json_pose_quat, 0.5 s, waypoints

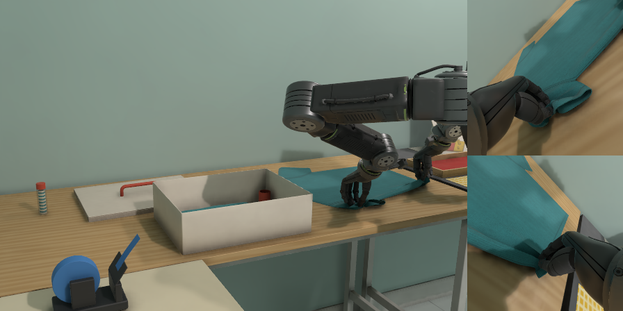R 510 -175 31, -12 0 -99, 99 -1 -12, 0, tips 14 40 102, 18 49 107, 4 45 105, -10 40 102, -24 41 92. L 443 128 12, 0 0 -100, -100 1 0, 1, tips 13 -34 103, 17 -47 104, 3 -48 104, -10 -45 102, -23 -47 92. Base. Camera -622 994 492, 88 -40 -25, -41 -91 0
{"right": {"position": [0.510, -0.175, 0.031], "rotation": [0.045, -0.709, -0.703, 0.043], "gripper": 0.000, "thumb": [0.014, 0.040, 0.102], "index": [0.018, 0.049, 0.107], "middle": [0.004, 0.045, 0.105], "ring": [-0.010, 0.040, 0.102], "little": [-0.024, 0.041, 0.092]}, "left": {"position": [0.443, 0.128, 0.012], "rotation": [0.002, 0.704, -0.711, 0.002], "gripper": 0.001, "thumb": [0.013, -0.034, 0.103], "index": [0.017, -0.047, 0.104], "middle": [0.003, -0.048, 0.104], "ring": [-0.010, -0.045, 0.102], "little": [-0.023, -0.047, 0.092]}, "base": [0.000, 0.000, 0.000]}

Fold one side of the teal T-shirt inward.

{"right": {"position": [0.513, -0.176, 0.035], "rotation": [0.056, -0.708, -0.702, 0.055], "thumb": [0.014, 0.049, 0.098], "index": [0.017, 0.037, 0.102], "middle": [0.004, 0.041, 0.103], "ring": [-0.010, 0.041, 0.102], "little": [-0.024, 0.042, 0.092]}, "left": {"position": [0.446, 0.129, 0.028], "rotation": [0.013, 0.704, -0.710, -0.015], "gripper": 0.000, "thumb": [0.014, -0.044, 0.100], "index": [0.018, -0.041, 0.103], "middle": [0.003, -0.047, 0.104], "ring": [-0.010, -0.044, 0.102], "little": [-0.023, -0.046, 0.092]}}
